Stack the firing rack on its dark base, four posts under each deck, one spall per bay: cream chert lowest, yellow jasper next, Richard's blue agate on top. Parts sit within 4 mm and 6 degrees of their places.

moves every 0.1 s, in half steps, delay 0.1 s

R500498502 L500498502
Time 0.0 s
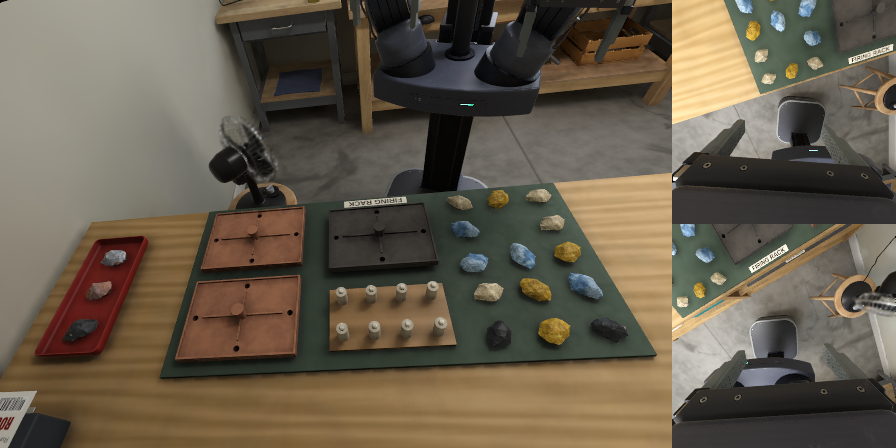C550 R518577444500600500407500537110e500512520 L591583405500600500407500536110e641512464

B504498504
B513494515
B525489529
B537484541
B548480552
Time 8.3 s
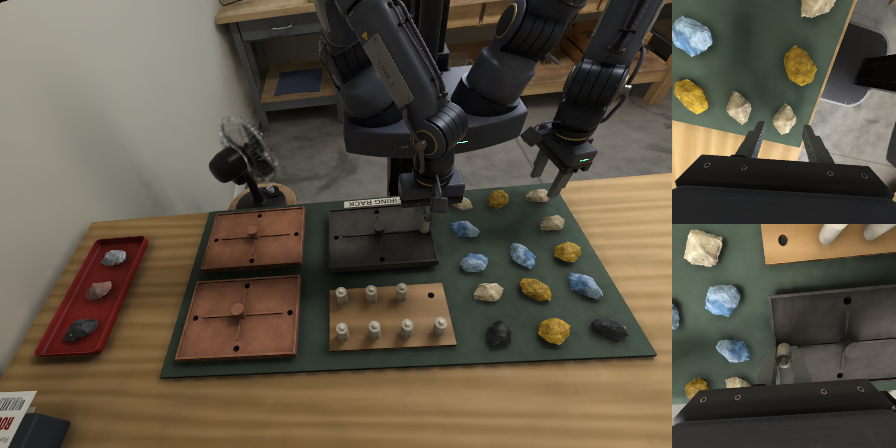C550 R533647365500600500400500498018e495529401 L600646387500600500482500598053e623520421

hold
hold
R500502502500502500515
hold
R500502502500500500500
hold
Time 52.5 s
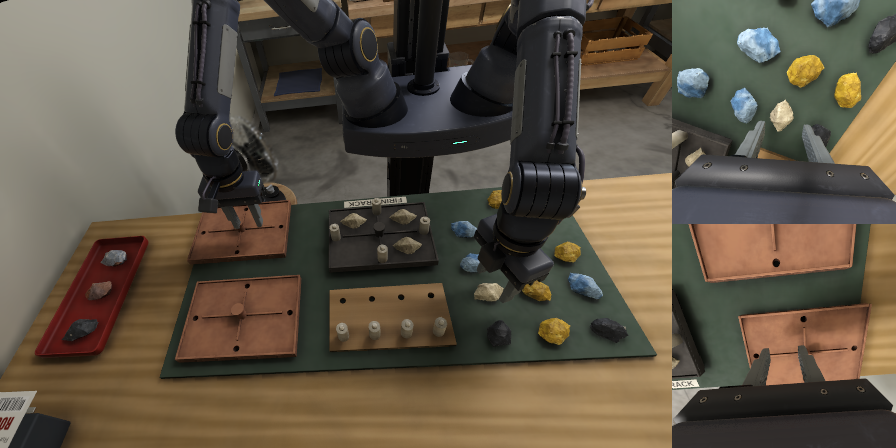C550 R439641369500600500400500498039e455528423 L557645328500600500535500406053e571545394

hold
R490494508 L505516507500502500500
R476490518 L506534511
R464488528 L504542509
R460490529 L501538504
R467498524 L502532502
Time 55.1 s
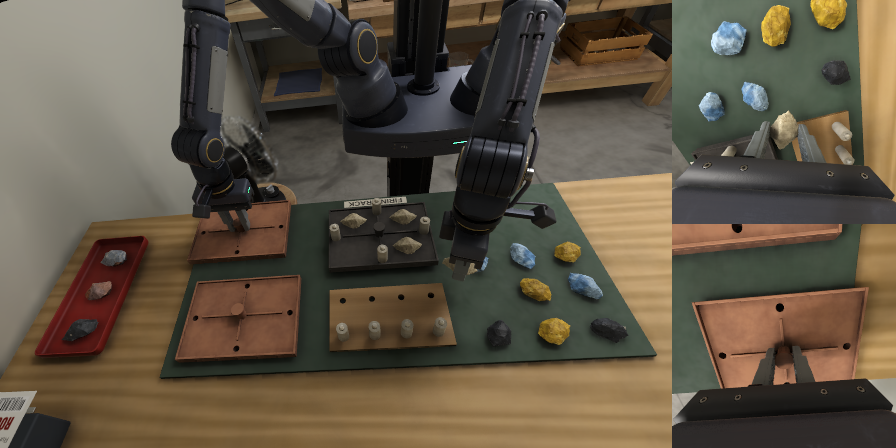C550 R429652376500600500400500497023e450532422 L542639336500600500459500409039e570541398

L443472524500594502500
L442474526500594502500
L442476526500594500500
L440478527500596500500
L440482527500596500500
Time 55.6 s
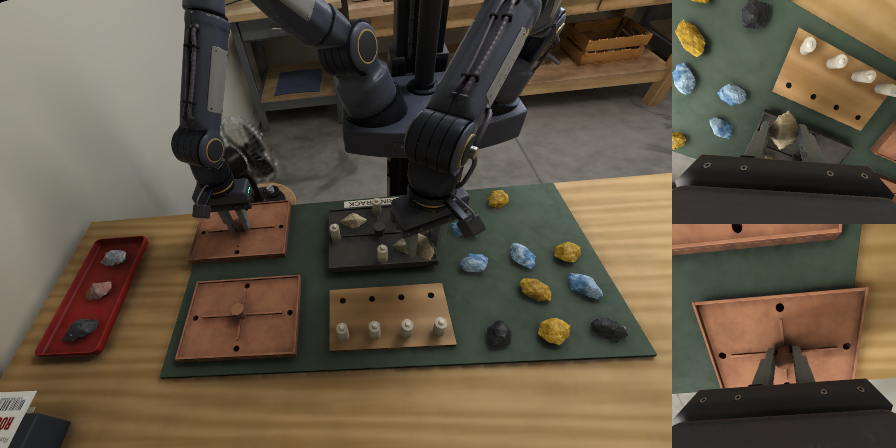C550 R429652376500600500400500497023e450532422 L526633343500600500403500474039e569540399

L440486525500594502500
L438492527500596502500
L440496527500594500500
L438504527500594500500
L440516527500594500500
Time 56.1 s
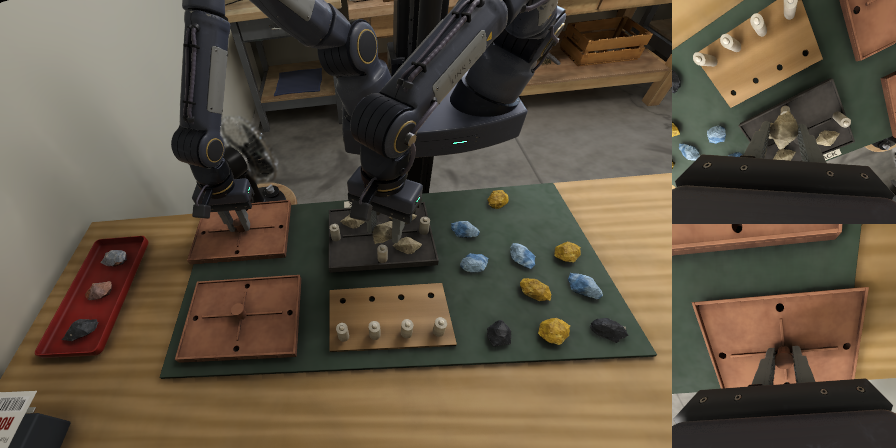C550 R429652376500600500400500497023e450532422 L509630350500600500419500559039e565543398

L449530523500590500500
L458540519500582502500
L471546515500570502500
L486544510500556502500
L495532505500540500500
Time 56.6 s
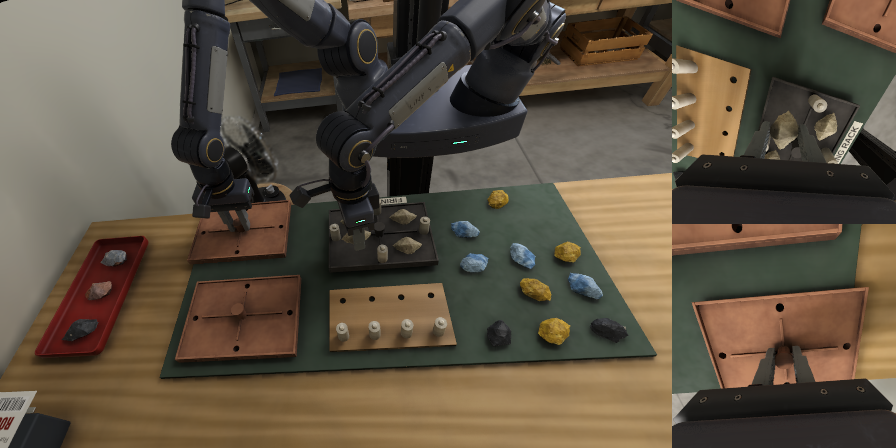C550 R429652376500600500400500497023e450532422 L497641354500600500482500598039e558553395

L500520502500524500500
L502510502500512500500
hold
L502500502
L499498504
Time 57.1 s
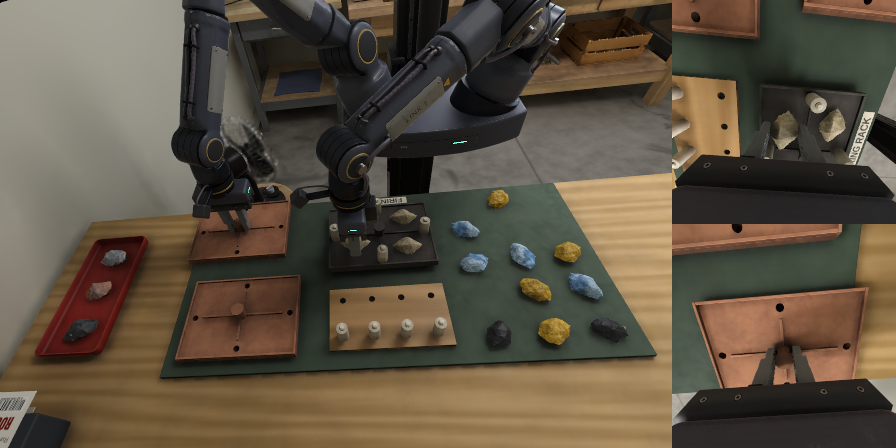C550 R429652376500600500400500497023e450532422 L496645355500600501498499600039e557556394

hold
hold
hold
L502514502
L502530502498502500500
L502530502
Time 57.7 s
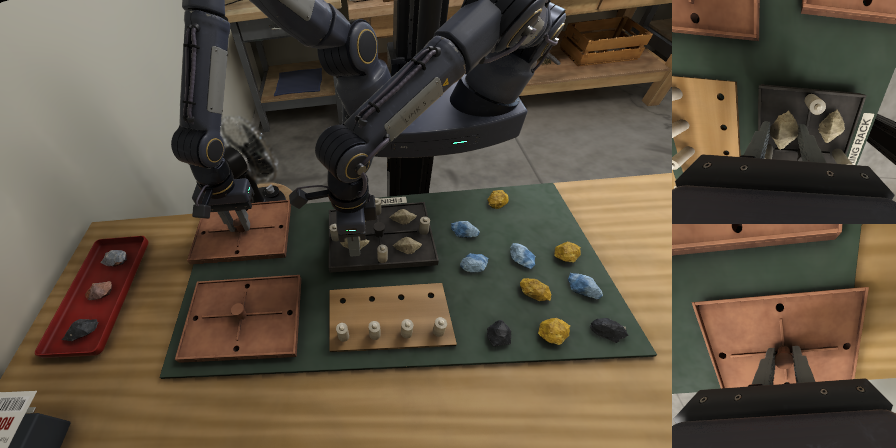C550 R429652376500600500400500497023e450532422 L496646355500600501498499600039e557557394

L502520502500500502510
L502510502500498502508
hold
hold
hold
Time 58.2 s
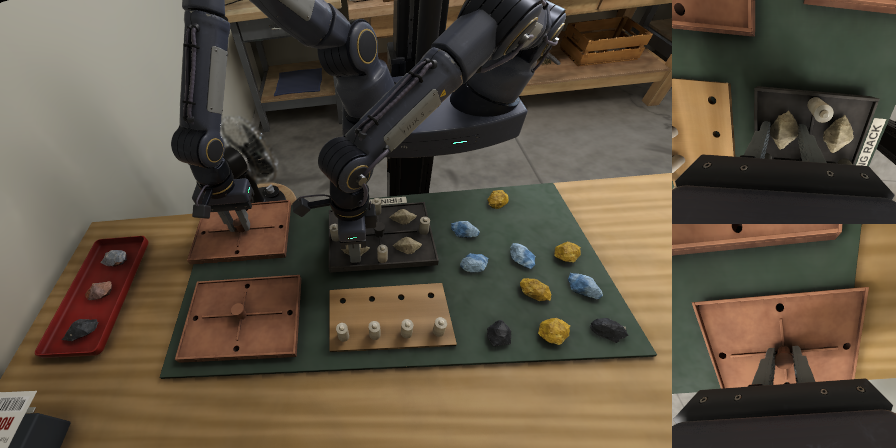C550 R429652376500600500400500497023e450532422 L496651355500600500498500600039e556559393

hold
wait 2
R502486502 L502480500
R506472503 L506460499500500500507
R516450499 L524442492
R533438496 L544436482
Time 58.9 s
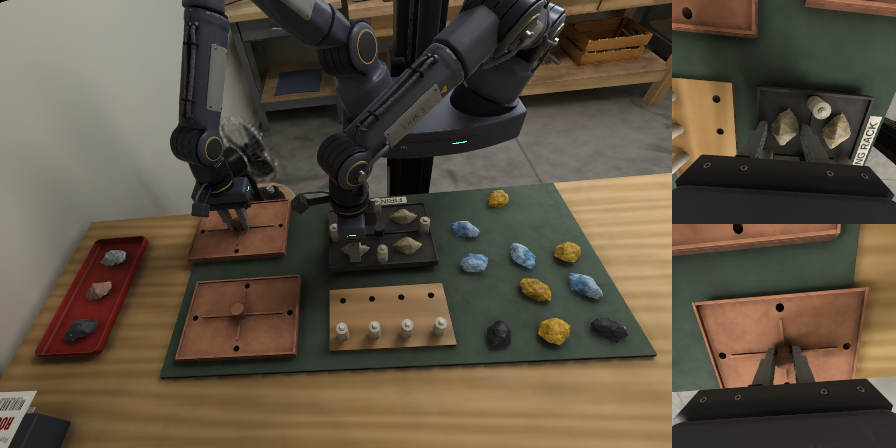C550 R429650376500600500400500498023e451531423 L496647355500600500498500600047e557557394

R560430493e527468530 L567444468500494500500
R585434492 L583460459500486500500
R598448490 L592476454500482500500
R604460489 L592486452500480500500
R604468487 L592494452500480500500
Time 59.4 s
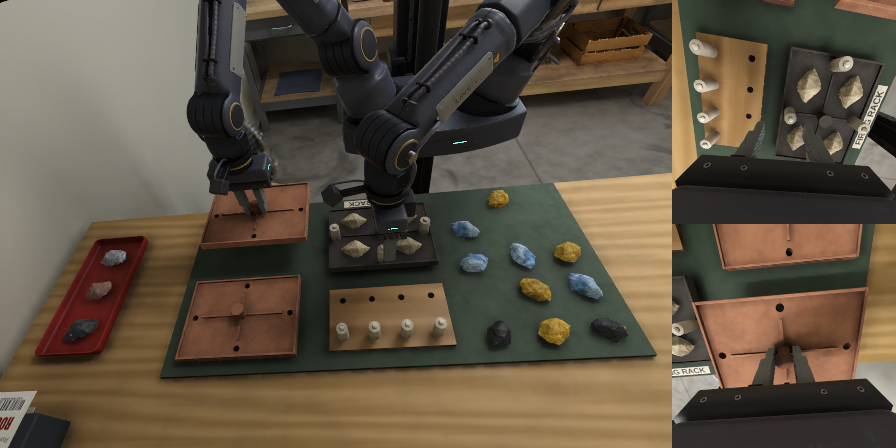C550 R447635374499600500400499498023e459522430 L514635345500600500490500599054e570548392

R606472487 L594498455500480500500
R608476490 L596502453500480500500
R608480490 L592504454500480500500
R610484488500500498500 L592508452500480500500
R610488488 L594510453498480500500
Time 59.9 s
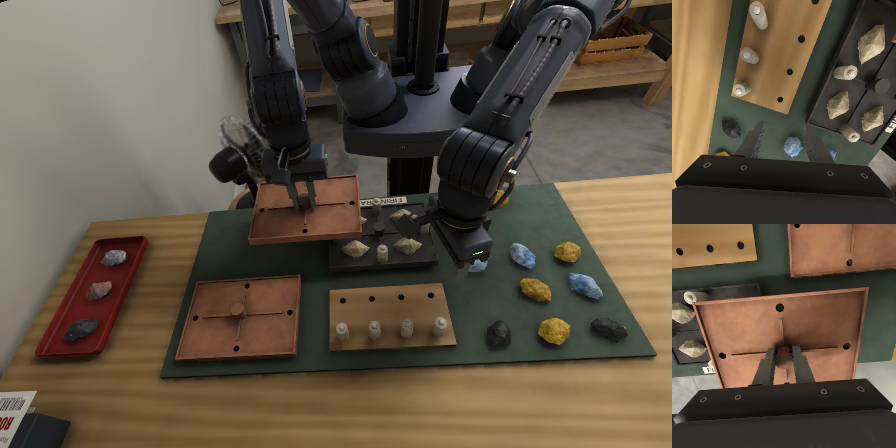C550 R475629370499600500400499498023e466519429 L538635332500600500471500596054e584547388

R606492489 L592512454498480500500
R601496491 L590514454500480500500
R589502490 L592518454500480500500
R569508493 L590520456500480500500
R543510496 L581520460500480500500
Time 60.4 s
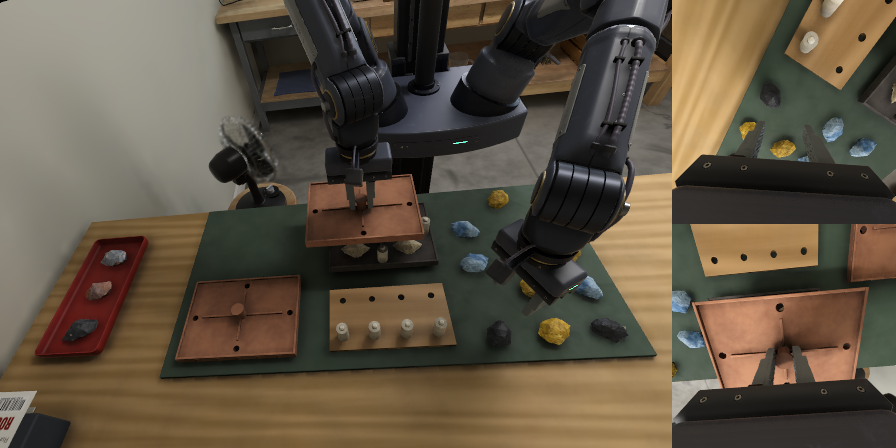C550 R503629366500600500400500498023e475520420 L563639318499600500454500589054e595552384

R522510500 L565520467498482500493
R508504501 L547518478498482498500
R502498502 L527512489500486500500
R502496502 L511506496500492500510
L504502501500498500506
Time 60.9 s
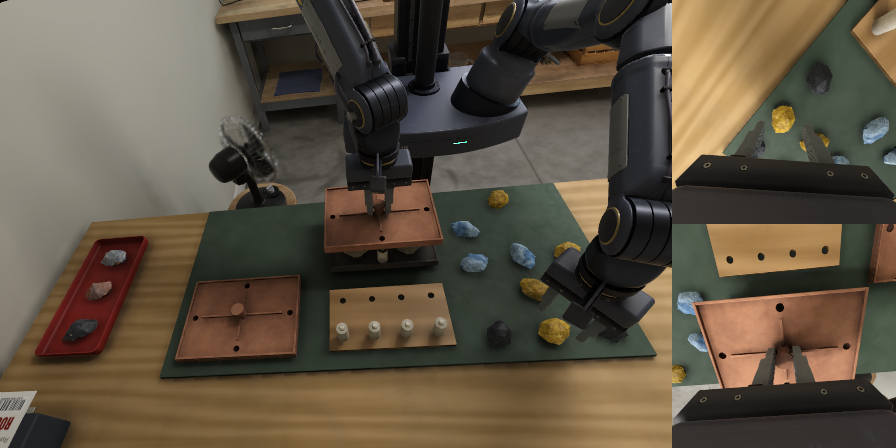C550 R509632365500600500400500498023e478522415 L579644310500600500439500579049e601559380

hold
L502498502
hold
hold
hold
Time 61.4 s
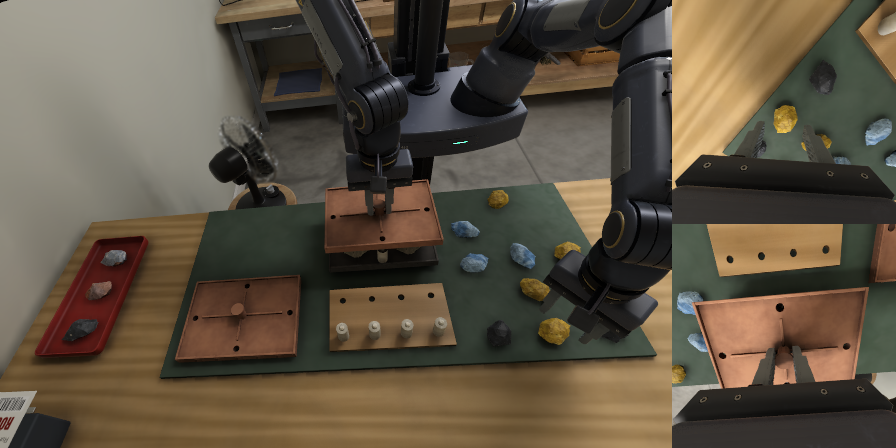C550 R509633365500600500400500498023e478522415 L579645310500600500439500579055e601559380

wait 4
L499498504
hold
hold
hold
R500504500
R500514500
R500514500
R502508500
